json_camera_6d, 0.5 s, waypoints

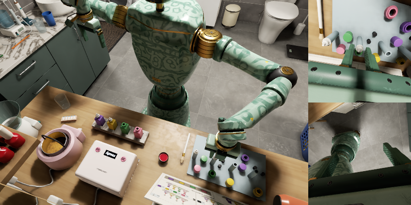R -304 -310 918, 4 61 79, -84 -41 36, 110. L 248 215 719, 5 62 79, 93 25 -25, 26. Base. Camera 805, -4 -61 -79
{"right": {"position": [-0.304, -0.310, 0.918], "rotation": [-0.541, 0.677, -0.498, -0.840, -0.407, 0.360], "gripper": 0.110}, "left": {"position": [0.248, 0.215, 0.719], "rotation": [0.353, -0.746, 0.566, 0.935, 0.251, -0.252], "gripper": 0.026}, "base": [0.000, 0.000, 0.000]}

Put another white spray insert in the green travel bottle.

{"right": {"position": [-0.304, -0.310, 0.918], "rotation": [-0.541, 0.677, -0.498, -0.840, -0.407, 0.360], "gripper": 0.110}, "left": {"position": [0.248, 0.215, 0.719], "rotation": [0.352, -0.746, 0.565, 0.935, 0.251, -0.252], "gripper": 0.000}, "base": [0.000, 0.000, 0.000]}
